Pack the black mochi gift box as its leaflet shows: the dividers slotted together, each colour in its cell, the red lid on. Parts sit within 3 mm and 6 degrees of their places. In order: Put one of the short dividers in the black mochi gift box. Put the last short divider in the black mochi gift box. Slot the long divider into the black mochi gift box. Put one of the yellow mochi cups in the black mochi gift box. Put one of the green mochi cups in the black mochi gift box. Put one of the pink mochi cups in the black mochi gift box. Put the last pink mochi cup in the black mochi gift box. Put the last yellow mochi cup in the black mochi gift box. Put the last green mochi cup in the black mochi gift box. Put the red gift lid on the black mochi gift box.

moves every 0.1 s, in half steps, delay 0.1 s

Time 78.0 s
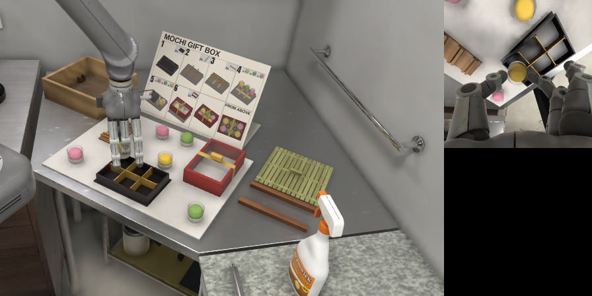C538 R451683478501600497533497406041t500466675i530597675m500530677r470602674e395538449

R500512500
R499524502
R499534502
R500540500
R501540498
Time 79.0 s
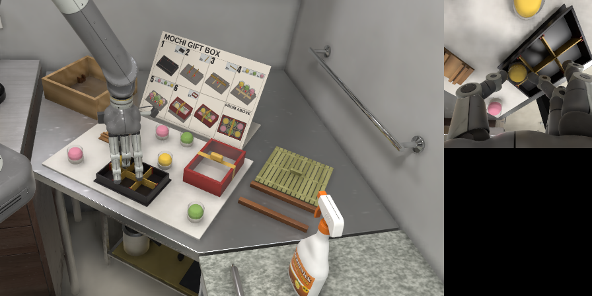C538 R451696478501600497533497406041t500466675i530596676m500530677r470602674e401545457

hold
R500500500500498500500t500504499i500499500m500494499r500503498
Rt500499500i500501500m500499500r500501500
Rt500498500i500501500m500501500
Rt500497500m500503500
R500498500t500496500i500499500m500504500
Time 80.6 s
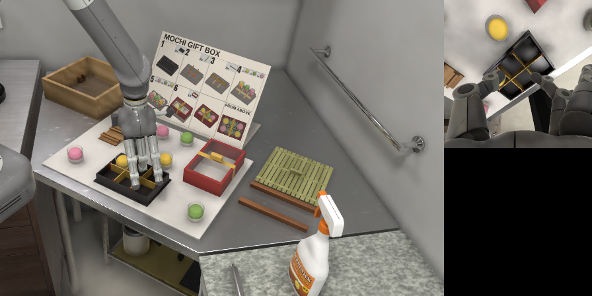C538 R467688466506600500533498406053t500461675i530623658m500537678r470621660e407540449

R593504428502500490500i500501499r500502498
R594504429502500490500
R592504430503500488500
R589502431505500489500
R585500436504502491500
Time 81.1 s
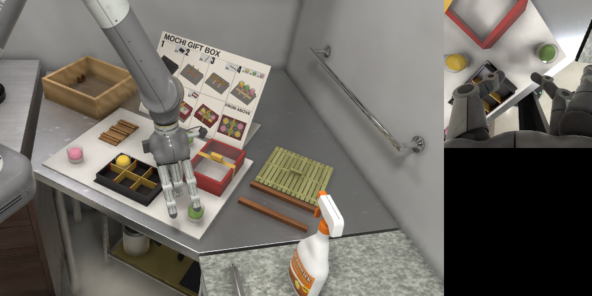C538 R493689446515599502533497406053t500461675i530625657m500537678r470624657e425541441

R562502451502502492500
R535502472
R514498489
R503498497501500498500
hold
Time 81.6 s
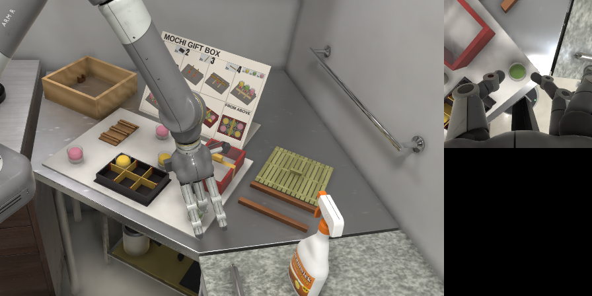C538 R508690435520598504533497406053t500461675i530625657m500537678r470624657e435543435

hold
hold
R498510499
R498520499
R498526499e522510495
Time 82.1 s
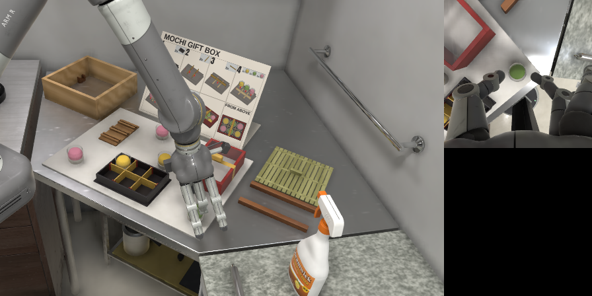C538 R508690435520598504533497405053t500461675i530625657m500537678r470624657e435543434

R500530500e524512496
R500524500e519512498
R500516500t500503500m500496500e512508497
Rt500506500m500494500e505502498
Rt500503500i500498502m500495499r500499501
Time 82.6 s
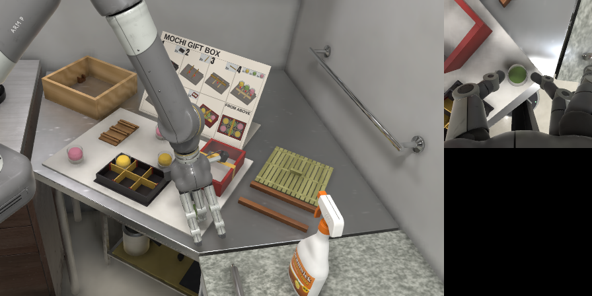C538 R508697435520598504533497405052t500461675i530625657m500537678r470624657e440546434

Ri500501500m500498500r500501500
Rt500504500m500496500
hold
Rm500500501
Rt500501500i500499500m500497499
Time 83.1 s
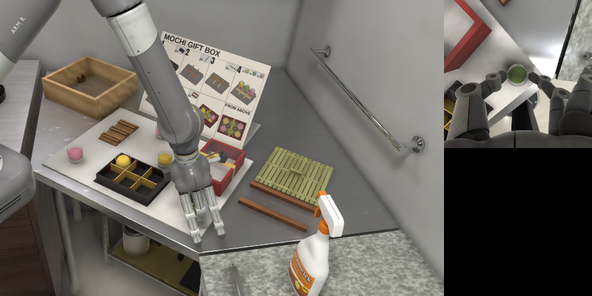C538 R508697435520598504533497405042t500466676i530624657m500531678r470624658e441546434

Rt500503499i500497502m500491497r500498502
Rt500506498i500493506m500487496r500493506
Ri500493506m500489497r500490508
R500490500t500508499i500494505m500489498r500490508
R497474501i500494504r500492506
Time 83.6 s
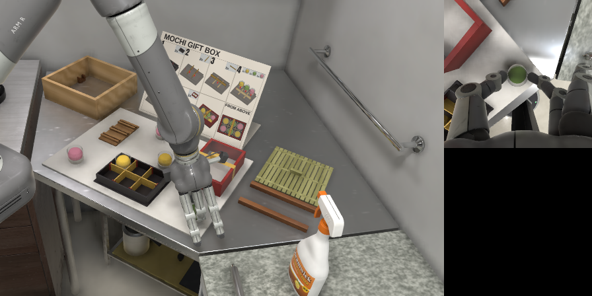C538 R508697435520598504533497405040t500466675i530615666m500530677r470616664e441546434

R490450508r500493505
R477432520t500507498i500498501m500489497r500496503
R450446541
R426470561
R416488573
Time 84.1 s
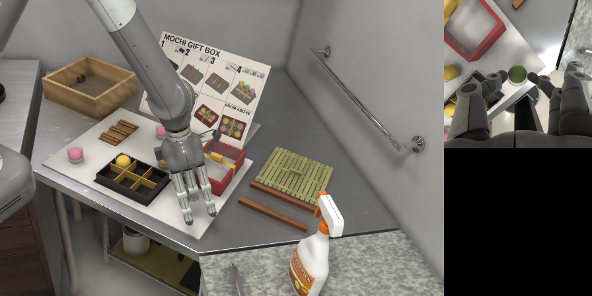C538 R499684442521598505532498405040t500467676i530604673m500530678r470609670e427539435

R410498575
R408500575
R410500575i500504497r500499500
R413502574
R418502568
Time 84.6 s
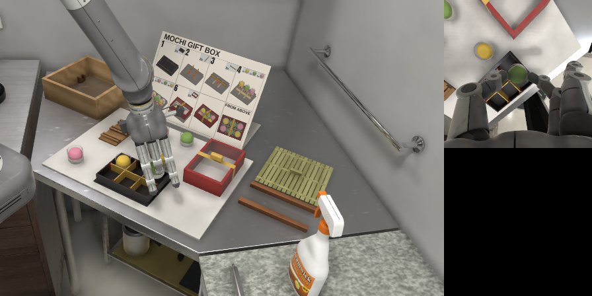C538 R475683462521598504532497405040t500467676i530603674m500530678r470607671e407536442

R440500549r500495503
R465500528r500493504
R485500513
hold
Rr500497501
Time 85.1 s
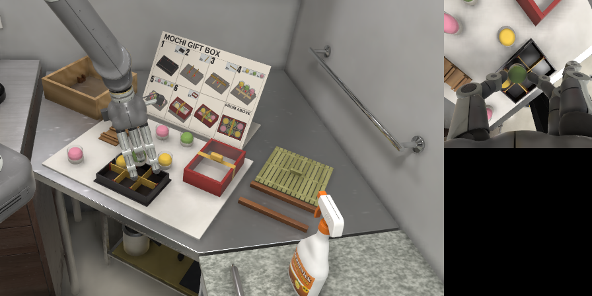C538 R463683472521598504532497405040t500467676i530602674m500530678r470601674e395536446

hold
Rr500497501
Rr500496501
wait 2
R500512500
R500524500497500501500
R503534499
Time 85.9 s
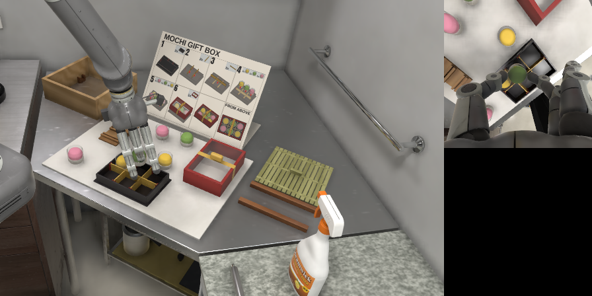C538 R463684472520598504533498405040t500467676i530602674m500530678r470594676e395537447

R500538500
R499538497
R501534498
R500524500
R500514500
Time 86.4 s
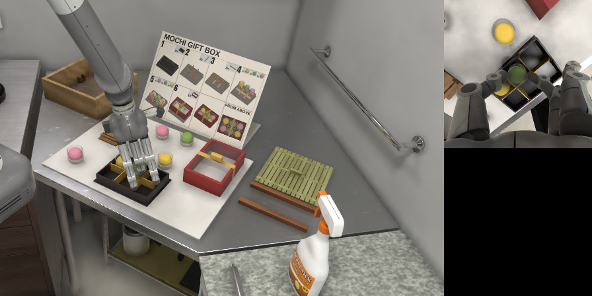C538 R463694472520598503532496405040t500467676i530601674m500530678r470594676e402542453

R498506499
hold
hold
Rt500505499i500505497m500491498
R500502500500498500500t500502500i500502499m500497500
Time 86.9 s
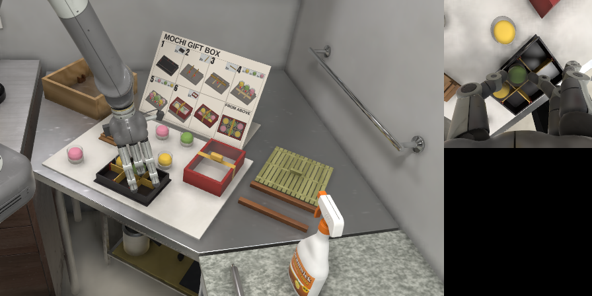C538 R463696472520598504533497405040t500467675i530601674m500530678r470594676e404542453

Rt500499500i500501500m500501500
R500500500500500500500t500498500i500499500m500502500
R500498500t500496500m500503500
R500496500t500495500m500504500
R500486500i500512493m500505500r500514493
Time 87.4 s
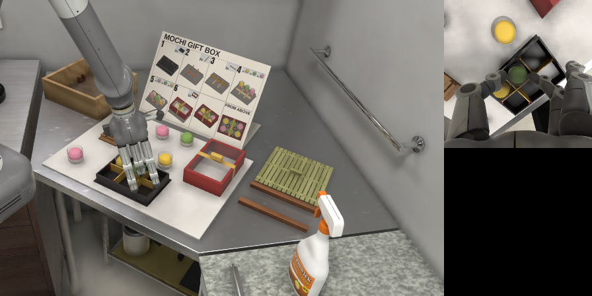C538 R463696472520598504533497406045t500465676i530601674m500533678r470594676e404542453

R500476500i500516489r500520489
R500466500i500513491
R496464500r500514490
R473478505i500513490r500511492
R448492512i500511491r500509493
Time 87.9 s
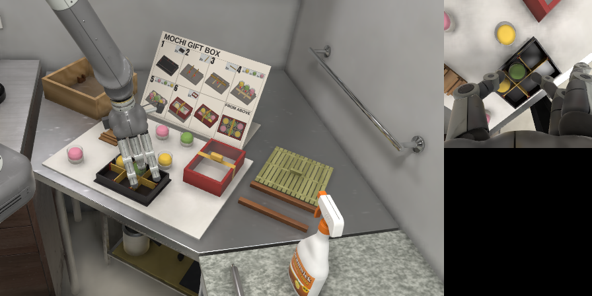C538 R463689472520598504533497406053t500461676i530613666m500538678r470614665e398539449

R419500518r500506495e450490488
R398502521e448486478
R389500521e445486475
R386500522i500501499e445490477
R385504524e438496482
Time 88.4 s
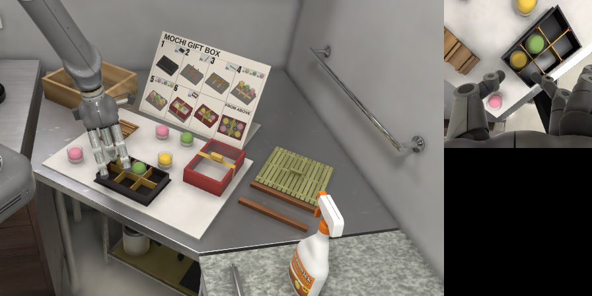C538 R440688476520598504533497406053t500461676i530624658m500538678r470624657e385535445

R391506522e433504489
R420508516e448506494
R452508509e471506500
R480504504e491502500
Ri500502498e502500501
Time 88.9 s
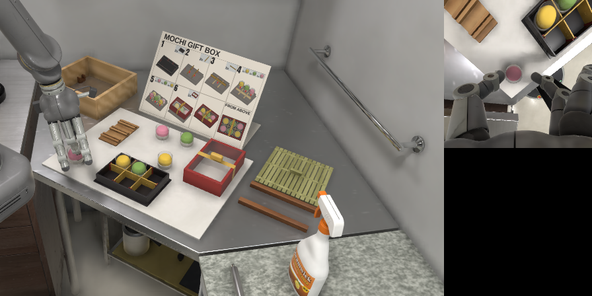C538 R415690481521598504533497406053t500461676i530623658m500538678r470624657e369536442

R500500500
R500500500500500500500
hold
hold
R497508505
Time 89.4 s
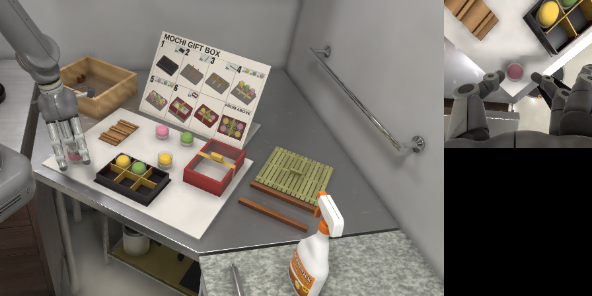C538 R415690482520598504533497406053t500461676i530623659m500538678r470624657e369536442

R495518506
R496526505
R497530501
R501524498
R500514500t500504501i500502498m500495500
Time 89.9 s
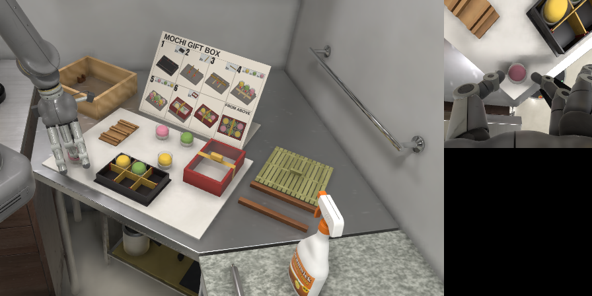C538 R414695483521598504533496406053t500461676i530623659m500538678r470624657e369539448

R500506500t500506501m500493500
Rt500503500i500501499m500494499r500499501
R501500498t500503500i500502498m500497500r500501500
Rt500503500
R500500500t500504499i500502498m500495499r500498501
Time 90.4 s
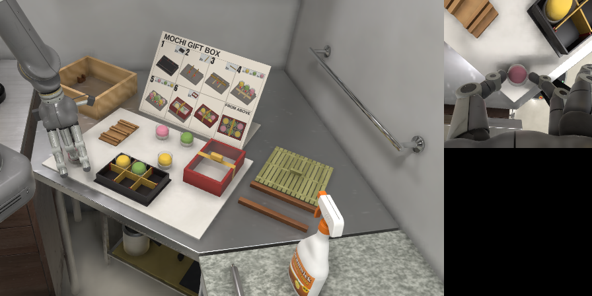C538 R414697483520598504533497406044t500465676i530622660m500532678r470625657e370540449

Rt500507498i500499501m500490497r500495504
Rt500508498i500495504m500487497r500493506
R500498500i500492506m500488497r500493505
R500488500t500508498i500492506m500488497r500494504
R500472500i500492506r500495503
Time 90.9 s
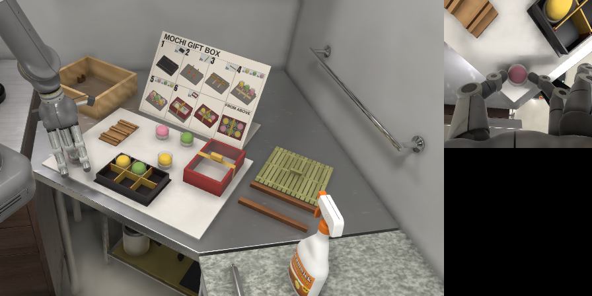C538 R414697483520598504533497406040t500467676i530616664m500530678r470614666e370540449

R501446498i500492505r500499501
R505428498e495464429
R528440493
R557464487i500495502r500502499
R587484478i500494503e539492501
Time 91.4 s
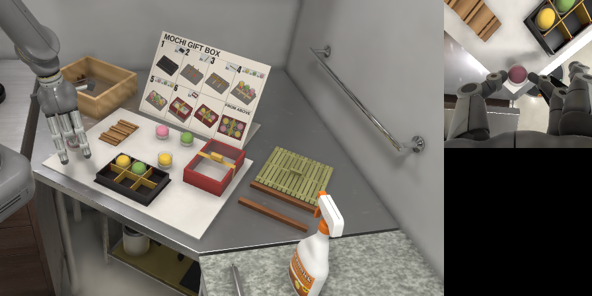C538 R416683482520598504533497406040t500467676i530605671m500530678r470608671e370533436

R608496471i500494503e539502520
R614500467i500494503e538510533
R616500468e540514538
R616500468i500496502e543518542
R615500469e543524544
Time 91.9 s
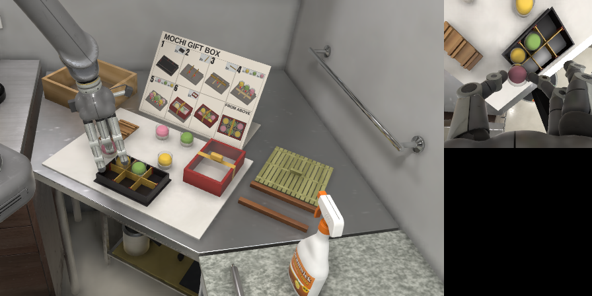C538 R445682474520598504533497406040t500467676i530597675m500530678r470608670e382534441

R608502471e551524541
R601504472e564518529
R579506477e557514515
R551508484e541510508
R523504493501500498500e521506503
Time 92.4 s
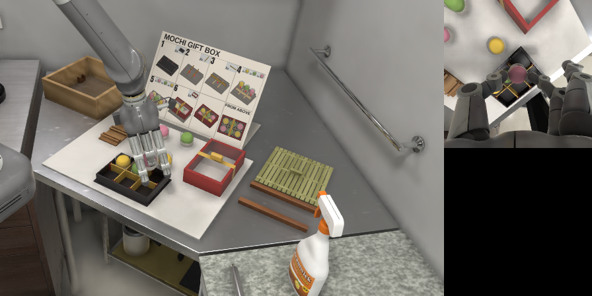C538 R473683466520598504533497406040t500467676i530595676m500530678r470608670e397539450

hold
hold
hold
hold
R499512502
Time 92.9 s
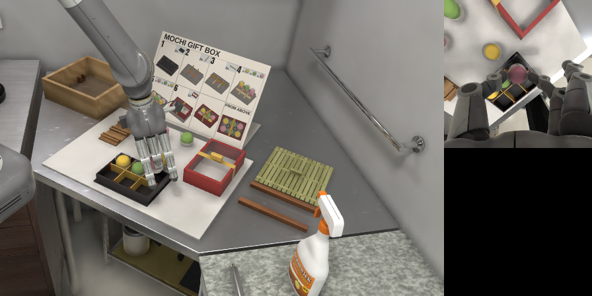C538 R476683466520598504533497406040t500467676i530595676m500530678r470608670e400540451

R498524504
R501534503
R502538501
R500538500
R498534499
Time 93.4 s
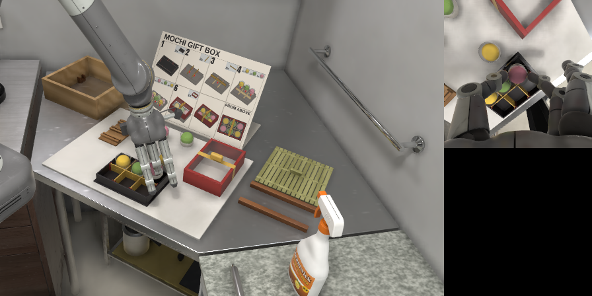C538 R476690466520598504533497406040t500467676i530595676m500530678r470608670e404543454

R498524499
R500514500
hold
hold
hold
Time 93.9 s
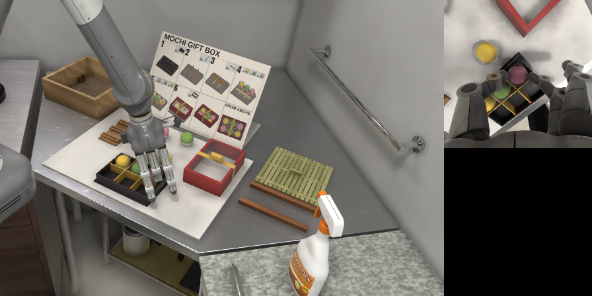C538 R476696466520598504533497406040t500467676i530595676m500530678r470608670e409545456

Rt500504499m500494498
Rt500499500m500499500
Rt500498500m500501500
Rt500497500m500502500
R500498500t500496500m500504500
R500494500t500495500i500508496m500505500r500505497
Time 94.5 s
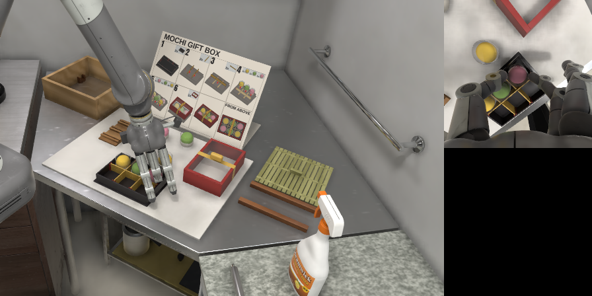C538 R476696466520598504533497406044t500465676i530595676m500532678r470608670e409545455

R500486500i500517491r500509493
R500476500i500523486r500511491
R499466506499500502500i500519487r500509493
R501464518500500504500i500510492
R502478554497500512500i500507494
